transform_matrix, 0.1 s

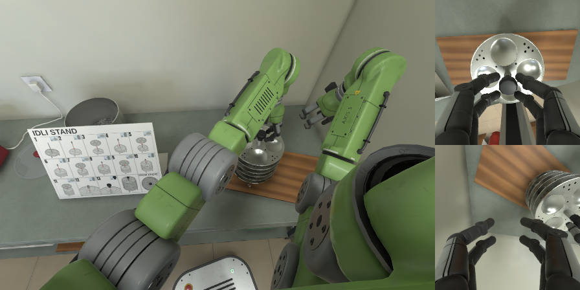R 432 -484 289, 30 -1 -95, 2 100 0, 44, tips 18 -30 147, 18 30 146, -18 30 146, -18 -30 146. L 459 -307 253, 0 0 -100, -59 -81 1, 25, tips 19 20 147, 18 -21 147, -18 -20 147, -18 21 147. Base. Camera 102 -27 803, 54 -18 -82, -32 -95 0
right matrix: -0.954 0.022 0.299 0.432 0.021 1.000 -0.008 -0.484 -0.299 -0.001 -0.954 0.289; gripper: 0.044; thumb: 0.018 -0.030 0.147; index: 0.018 0.030 0.146; middle: -0.018 0.030 0.146; ring: -0.018 -0.030 0.146
left matrix: 0.810 -0.586 -0.004 0.459 -0.586 -0.810 -0.005 -0.307 0.000 0.006 -1.000 0.253; gripper: 0.025; thumb: 0.019 0.020 0.147; index: 0.018 -0.021 0.147; middle: -0.018 -0.020 0.147; ring: -0.018 0.021 0.147
base: 0.000 0.000 0.000

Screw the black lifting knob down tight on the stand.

right matrix: -0.954 0.022 0.300 0.432 0.021 1.000 -0.008 -0.484 -0.300 -0.001 -0.954 0.289; gripper: 0.043; thumb: 0.018 -0.029 0.147; index: 0.018 0.029 0.146; ring: -0.018 -0.029 0.146
left matrix: 0.995 -0.095 -0.001 0.460 -0.095 -0.995 0.004 -0.307 -0.002 -0.004 -1.000 0.253; middle: -0.018 -0.021 0.147; ring: -0.018 0.020 0.147
